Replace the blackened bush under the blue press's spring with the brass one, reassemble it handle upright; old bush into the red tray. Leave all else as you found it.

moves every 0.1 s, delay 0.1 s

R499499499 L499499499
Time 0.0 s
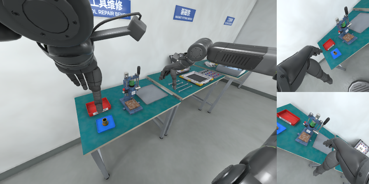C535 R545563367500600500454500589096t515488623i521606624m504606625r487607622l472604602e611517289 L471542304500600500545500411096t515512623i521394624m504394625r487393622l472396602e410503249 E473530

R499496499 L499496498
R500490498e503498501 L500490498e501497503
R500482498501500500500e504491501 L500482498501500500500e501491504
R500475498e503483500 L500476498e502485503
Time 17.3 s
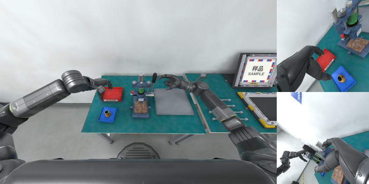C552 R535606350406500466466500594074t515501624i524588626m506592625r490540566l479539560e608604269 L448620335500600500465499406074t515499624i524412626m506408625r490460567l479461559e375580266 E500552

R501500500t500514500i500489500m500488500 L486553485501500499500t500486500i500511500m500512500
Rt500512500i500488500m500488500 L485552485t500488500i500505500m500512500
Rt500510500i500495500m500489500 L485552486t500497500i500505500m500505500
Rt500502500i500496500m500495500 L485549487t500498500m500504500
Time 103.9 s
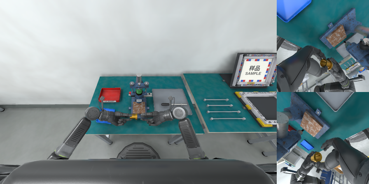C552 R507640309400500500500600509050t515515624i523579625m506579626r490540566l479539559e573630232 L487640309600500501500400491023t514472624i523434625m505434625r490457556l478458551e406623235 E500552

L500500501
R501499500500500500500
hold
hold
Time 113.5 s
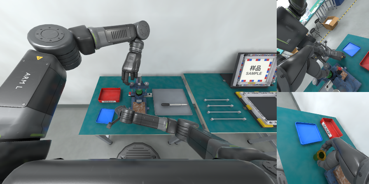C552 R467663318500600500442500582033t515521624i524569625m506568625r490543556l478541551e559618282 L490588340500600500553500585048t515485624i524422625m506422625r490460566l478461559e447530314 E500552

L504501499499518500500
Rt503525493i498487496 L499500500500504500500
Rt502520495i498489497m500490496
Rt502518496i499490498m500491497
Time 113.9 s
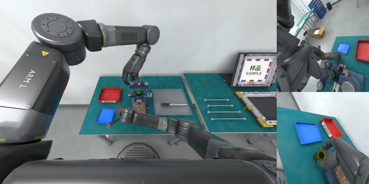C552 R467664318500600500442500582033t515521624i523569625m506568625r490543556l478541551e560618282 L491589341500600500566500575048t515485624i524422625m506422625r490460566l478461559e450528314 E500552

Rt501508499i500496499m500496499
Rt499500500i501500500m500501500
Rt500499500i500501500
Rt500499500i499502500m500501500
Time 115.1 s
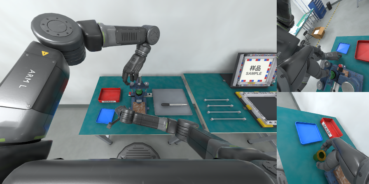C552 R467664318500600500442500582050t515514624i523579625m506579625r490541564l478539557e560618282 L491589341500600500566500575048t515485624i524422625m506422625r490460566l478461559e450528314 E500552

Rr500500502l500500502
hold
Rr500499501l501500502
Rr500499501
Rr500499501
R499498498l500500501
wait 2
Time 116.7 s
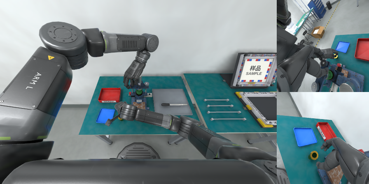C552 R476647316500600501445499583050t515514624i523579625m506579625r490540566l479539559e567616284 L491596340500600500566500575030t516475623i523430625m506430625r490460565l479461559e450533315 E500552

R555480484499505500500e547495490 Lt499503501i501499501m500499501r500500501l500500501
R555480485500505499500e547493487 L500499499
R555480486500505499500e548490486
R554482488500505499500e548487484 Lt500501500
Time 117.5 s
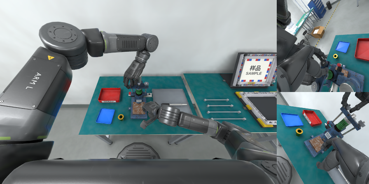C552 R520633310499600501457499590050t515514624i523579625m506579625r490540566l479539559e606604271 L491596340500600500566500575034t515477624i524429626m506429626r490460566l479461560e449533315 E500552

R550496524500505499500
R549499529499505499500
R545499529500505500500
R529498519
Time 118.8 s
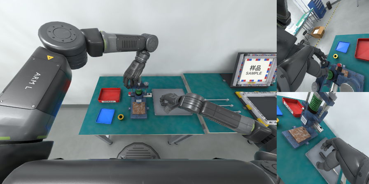C552 R543632323500600500465500594050t515514624i523579625m506579625r490540566l479539559e622590263 L490596340499600500566500575034t515477624i524429626m506429626r490460566l479461560e448532315 E500552

hold
hold
Lt500495500i500507499m500506499
hold
Li499506500m500505500
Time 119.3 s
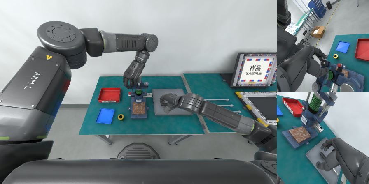C552 R543632323500600500465500594050t515514624i523579625m506579625r490540566l479539559e622590263 L490596340500600500566500575026t515474624i524434625m506433625r490460566l479461560e448532315 E500552

Lt500501500i499504500m500504500
Li500504500m500504500
Li500501500m500505500
Lt501493499i500503499m500503499
R499499499 Lt502478494i498510497m500509496r500500497l500500498
Lt504465487i497517494m499515492l501500497
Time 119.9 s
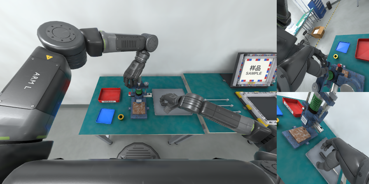C552 R543632323500600500465500594050t515514624i523579625m506579625r490540566l479539559e622590263 L490596340500600500566500575021t515474624i524437625m506437625r490460566l479461560e448532315 E500552

Lt504463484i497519493m499517491r500500497
L499499499500498500500t504463484i497520492m499519491r500500497l501499497
L499499498500493500500t502470488i498517494m499516493r500500497
L499499498500487499500t501474491i498514495m499514494r500500497l500500498e497499500
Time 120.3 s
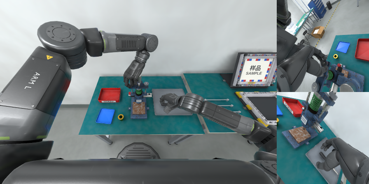C552 R543632323500600500465500594050t515514624i523579625m506579625r490540566l479539559e622590263 L490596340499600500565500576018t516471624i524438625m506438625r490460562l479460556e448533315 E500552

L500499499500483499500r500500497l500500498
L500499499500480500500t503470488i497515494m500515493l500500498
L500499498500478500500t504472489i497514495r500499497l500499498
L500499499500476500500t504468487i497516494m499517492l500499498
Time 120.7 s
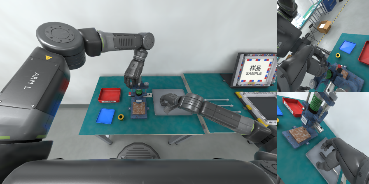C552 R543632323500600500465500594050t515514624i523579625m506579625r490540566l479539559e622590263 L490596340499600500544500590018t514472624i525439625m506438625r490460559l479460553e446534315 E500552

L499499499500474500500t503473490i497513495m499514493e487501500
L499499499500473499500t503472489i497514495m499515493r500499499l500499499
L499499499500472499500t503473490m500514493l500499499
L499499499500470500500r500499499
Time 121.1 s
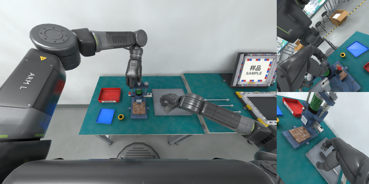C552 R543632323500600500465500594050t515514624i523579625m506579625r490540566l479539559e622590263 L490596340500600500508500600018t514472624i524439625m505438625r490459557l478459552e439534315 E500552

L499499499500468500500r499499499
L499499499500474500500
L499499499500486499500
hold
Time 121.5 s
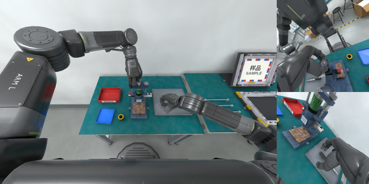C552 R543632323500600500465500594050t515514624i523579625m506579625r490540566l479539559e622590263 L490596340500600499469501595018t514472624i524439625m506437625r490458556l478458551e431535315 E500552

hold
L499500499501476500500t505474491i497513495m499514494r500499500e474507496
L499500499501452501500
L498499499500440500500t504475491
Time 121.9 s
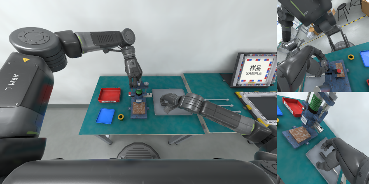C552 R543632323499600500465499594050t515514624i523579625m506579625r490540566l479539559e622590263 L490596340500600500449500586018t515472624i524439625m506438625r490457556l478458551e421536313 E500552

L498499499500439500500t504472490i498514495m500514494e451485478
L498499499500440500500t504470488i498516494m500516493
L498499498501441500500t504469488i497516494e470464474
L498499498501446499500t504470488e487453476
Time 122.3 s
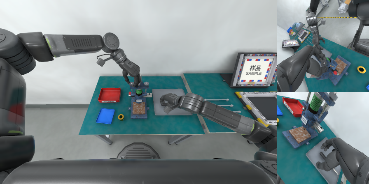C552 R543632323500600500465500594050t515514624i523579625m506579625r490540566l479539559e622590263 L490596340499600499402499518018t514471624i525439625m507437625r490457556l478458551e405527303 E500552

L498500498501452499500t505470488
L498500498500458500500e534431479
L498499498500470500500
L497499498500482501500
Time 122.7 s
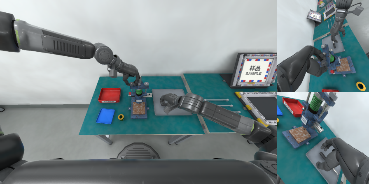C552 R544633323500600500465500594050t515514624i523579625m506579625r490540566l479539559e623590263 L491596340501600500408500460018t514471624i523439625m507437625r490457556l478458551e410509297 E500552

L497500498500487501500e528474490
L497500498500488501500e519484494
L497499498500488501500e511490496
L497500498500488501500e508493497
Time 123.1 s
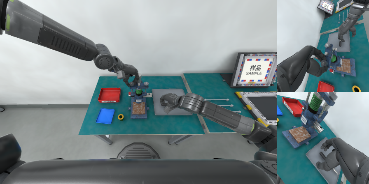C552 R543632323500600500465500594050t515514624i523579625m506579625r490540566l479539559e622590263 L490596339501600500421500439018t514471624i523439625m507437626r490457556l478458551e422496293 E500552

L497500498500488501500e507495498
L497500497500488501500
L497500497500488501500
L497500498500484501500e487513507
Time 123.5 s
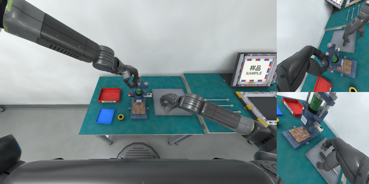C552 R543632323500600500465500594050t515514624i523579625m506579625r490540566l479539559e622590263 L490596339501600499432500426018t514471624i523439625m507437626r490457556l478458551e421497293 E500552

L497500498500472501500t506472489
L497500497500459501500e512506509
L498500497501449501500
L499500498501443501500e535509517
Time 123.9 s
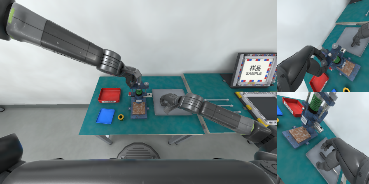C552 R543632323500600500465500594050t515514624i523579625m506579625r490540566l479539559e622590263 L491596339501600499471500404018t516470624i524438626m507437626r490457556l478458551e425499296 E500552

L499499498500440501500e526530529
L498499498499439501500e522547535
L498500498499438501500e530541528
L499499497499439501500
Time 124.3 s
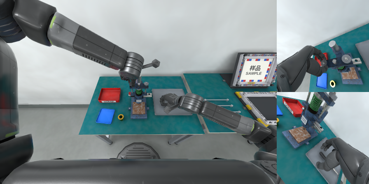C552 R543633323500600500465500594050t515514624i523579625m506579625r490540566l479539559e622590263 L490596340501600500553500415018t517471624i524438625m507437625r490457556l478458551e435514308 E500552

L499499497499439502500e541513508
L499499497499439501500t501471489
L500499497500454501500
L500499497500478501500e512506502
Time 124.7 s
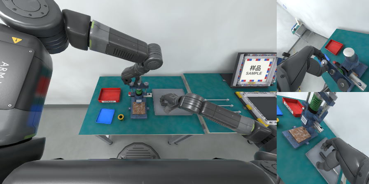C552 R543632323500600500465500594050t515514624i523579625m506579625r490540566l479539559e622590263 L490596340500600501599500484018t517471624i524438625m507438625r490457556l478458551e448519311 E500552

hold
hold
L500499497499500500500t501473489i498515494m499515493
L500499498499501500500t500486496i499507498m499507497
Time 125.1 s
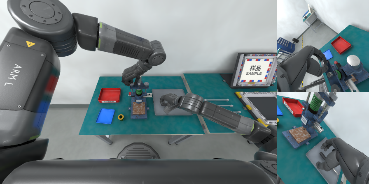C552 R543633323500600500465500594050t515514624i523579625m506579625r490540566l479539559e622590263 L490596340500600501600500494018t517471624i524438625m507438625r490457556l478458551e449519311 E500552

Lt500501500i499500500m500501500
L499499497500502500500i499499500m500499500
L499500498500506500500t500502500i499499500m500499500
L499500498500526500500t500502500i500499500m500498500
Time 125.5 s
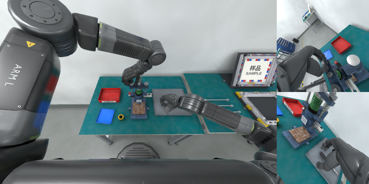C552 R543633323500600500465500594050t515514624i523579625m506579625r490540566l479539559e622590263 L490596340500600501600500492022t517473624i524436626m507436626r490457556l478458551e449519311 E500552

L499499498500548500500t500503500i500498500m500497500e479485494
L498498498500561500500t499504500i500495499m500495499r500500503l500500502
L498499499500563500500t498502500i500496499r500501504l500501504e460486491
L498499499500562500500t498500500m500498500r501504505
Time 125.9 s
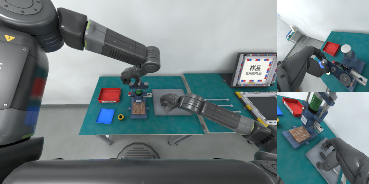C552 R543632323500600500465500594050t515514624i523579625m506579625r490540566l479539559e622590263 L490596339500600500573500432030t517476624i524431625m506431625r490457558l478458552e436514308 E500552

L499499499500563500500i500499500r500502505l501502505e447497488
L499499499500562500500i500501500r500499504
L498499499500561500500r500499503l500500502e444508484
L497499500500553499500r500500502l500500502
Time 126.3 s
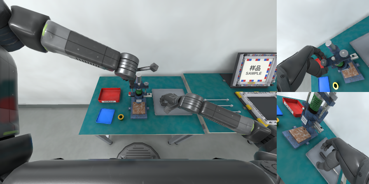C552 R543632323500600500465500594050t515514624i523579625m506579625r490540566l479539559e622590263 L491596339500600500493500400031t515476624i524430625m506430626r490459564l478460558e415514303 E500552

L498498500500545499500e469503486
L499500500499540499500r500501501
L500499500500537500500e488499492
L499499501500533499500r500500501
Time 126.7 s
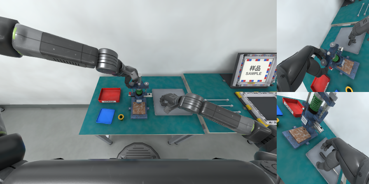C552 R544632323500600500465500594050t515514624i523579625m506579625r490540566l479539559e623590263 L490596339500600499434499425031t515476624i524431625m506430626r490460565l478460559e405516298 E500552

L499498501501531499500e482528502
L499498501500532499500e480548508
L498500500500535500500e485559511
L499500500500538500500e494561512
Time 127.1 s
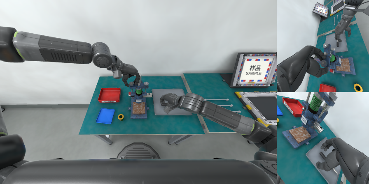C552 R543632323500600500465499594050t515514624i523579625m506579625r490540566l479539559e622590263 L490596340500600499408500462030t515476624i524431625m506430626r490460566l478460559e398532301 E500552

L499500500500541500500e506553514
L499500500500546500500
L500499499501552500500
L501498499501558500500
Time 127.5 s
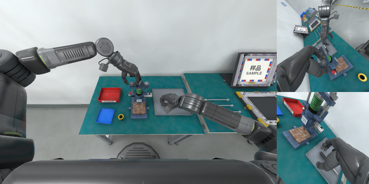C552 R544632323500600500465500594050t515514624i523579625m506579625r490540566l479539559e623589263 L490595340500600499402500522030t515476624i524431625m506431625r490460566l478460559e405548307 E500552

L501499499500561500500e554506524
L501500499500563500500
L500500499501563500500e559495517
L500500499501563501500e557486511
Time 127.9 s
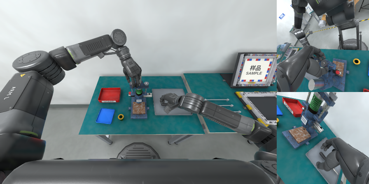C552 R543632323500600500465500594050t515514624i523579625m506579625r490540566l479539559e622590263 L490596339501600499453501589030t515476624i524431625m506431625r490460566l478460559e426550315 E500552

Re500498500 L500498499501563501500e554469506
L499498499501563501500e547464501
L498499500502562501500e536467497
L498498500501548501500
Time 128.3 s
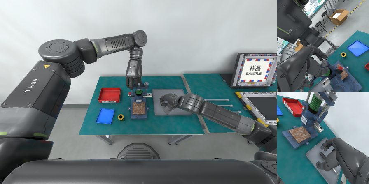C552 R543633323500600500465500594050t515514624i523579625m506579625r490540566l479539559e622590263 L490596339501600499539500592030t515476624i524431625m506431625r490460566l478460559e444538316 E500552

L498498500500524501500
hold
hold
hold
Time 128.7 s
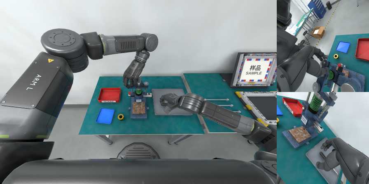C552 R543632323500600500465500594050t515514624i523579625m506579625r490540566l479539559e622590263 L490596340500600499566501575030t515476624i524431625m506431625r490460566l478460559e447536316 E500552

hold
Lt500497500i500503500m500504500
L499499499501499500500t500496500i500505500m500505500
Lt500496500m500506500
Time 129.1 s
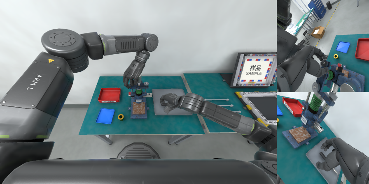C552 R543632323500600500465500594050t515514624i523579625m506579625r490540566l479539559e622589263 L490596340500600500566501575027t515474624i524432625m506433626r490460566l478460559e447536316 E500552

L498499499500498500500t500496500i500505500m500506500
Lt500501500i500505500m500501500
L499499499500494500500t500495499i500502499m500503498e499498499
L499500499501474499500t502483495i499506498m499508496r500500498l501500498
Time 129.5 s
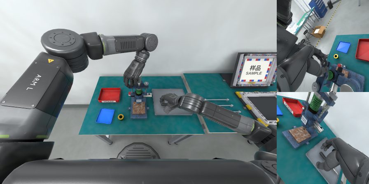C552 R543632323500600500465500594050t515514624i523579625m506579625r490540566l479539559e622589263 L490596340499600500564501577023t515474625i524437626m506436626r490460566l478460559e447536316 E500552

L499500500501452499500t503476492i498509496m499511495r500500497e482505502
L498499500500441500500t503478493r500500497l501500497
L498499499500438500500t503477492i498511497m500511496r500500497e460503498
L498499498500437499500t504475491i498513496m500513495r500500497l500500498e449497493
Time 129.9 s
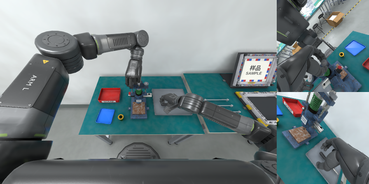C552 R543632323500600500465500594050t515514624i523579625m506579625r490540566l479539559e622590263 L490596340499600500504500600019t514471624i524437625m505437625r490460563l479460557e435538316 E500552

L498499498500437499500t504472489i498514495m500514494r500500497l500500498
L498499498500437499500r500500497l500500498e443490483
L498499498500437500500r500500497l500499498
L498499498500437500500t506472489l500499498e453478475
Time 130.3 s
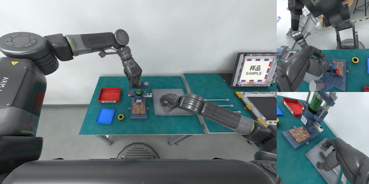C552 R543632323500600500465500594050t515514624i523579625m506579625r490540566l479539559e622590263 L490596340499600500424500565018t513470624i525438625m506437625r490460560l479460554e414534309 E500552

L498499498501438499500
L498499497501443499500r500499498l500499498e479457474
L499499497500450499500
L499499497500458500500e523438480
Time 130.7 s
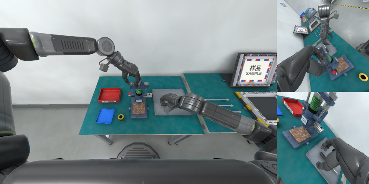C552 R544632323500600500465500594050t515514624i523579625m506579625r490540566l479539559e623589263 L490596340500600500401500487018t514470624i525437625m506437625r490459557l478459552e405518300 E500552

L499499497501472500500i496514495r499498499
L499499497501483501500
L499499497500488501500
L499499497500488501500
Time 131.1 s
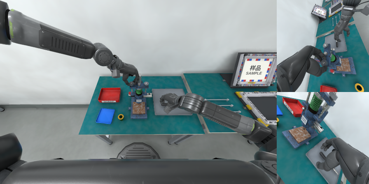C552 R543632323500600500465500594050t515514624i523579625m506579625r490540566l479539559e622589263 L490596340500600500413500451018t514470624i524437625m506437625r490458556l478458551e416501295 E500552

L498499497500488500500e523479492
L498499497500488501500e513488495
L498499497500489501500e507494497
L499499497501489501500e508494497
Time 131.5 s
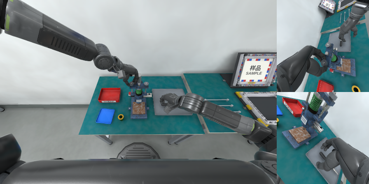C552 R543632323500600500465500594050t515514624i523579625m506579625r490540566l479539559e622589263 L490596340500600499423500436018t514470624i523437625m506437625r490458556l478458551e422496292 E500552

L499499497501488501500
L499499496500485501500e491508504
L499500497500475501500e485515509
L499499497501465500500
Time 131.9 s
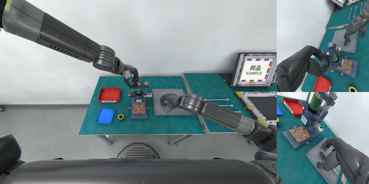C552 R543632323500600500465500594050t515514624i523579625m506579625r490540566l479539559e622589263 L490596340500600499437499422018t514470624i523437625m506437625r490458556l478458551e420498294 E500552

L499499497501458500500e516503509
L500499498501451501500
L500499498500444501500e535510518
L500499498500441501500e525533529
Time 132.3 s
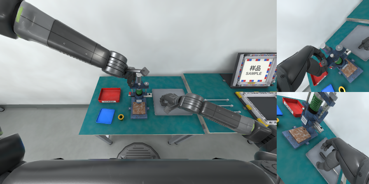C552 R543632323500600500465500594050t515514624i523579625m506579625r490540566l479539559e622589263 L490596340501600500496500400018t515470624i523436625m506437625r490458556l478458551e430501299 E500552

L500499499500438501500e521547534
L499499499500438501500e530539526
L499499499500437501500
L500499499500438501500e540514508
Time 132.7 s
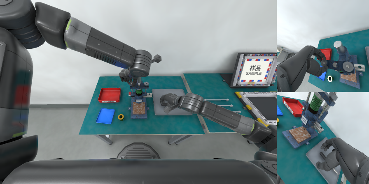C552 R543632323500600500465500594050t515514624i523579625m506579625r490540566l479539559e622589263 L490596340501600500575499433018t515470624i523436625m506438625r490457556l478458551e441516309 E500552

L500499499500442501500
L499498499500462501500
hold
L499499499500498500500
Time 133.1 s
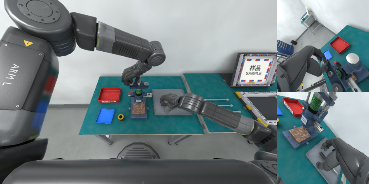C552 R543633323500600500465500594050t515514624i523579625m506579625r490540566l479539559e622590263 L490596340500600500600500494018t515470624i523436625m506438625r490457556l478458551e449519311 E500552

hold
Lt503479493i498512496m500510496
Lt501493498i499504499m500504499
L499499499500501500500t500501500i500499500m500499500
L499499499500502500500t500501500i500499500m500499500
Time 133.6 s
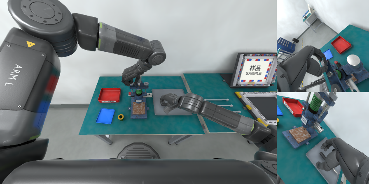C552 R543632323500600500465500594050t515514624i523579625m506579625r490540566l479539559e622590263 L490596340500600500600500494020t515471624i524436625m506437625r490458556l478458551e449520311 E500552

L499499499500506500500t500501500i500498500m500498500e500495498
L499499499500525500500t500502500i500498500m500498500
L498499499500547500500t500503500i500497500m500497500
L498499498500560499500t500503500m500497500e467483492
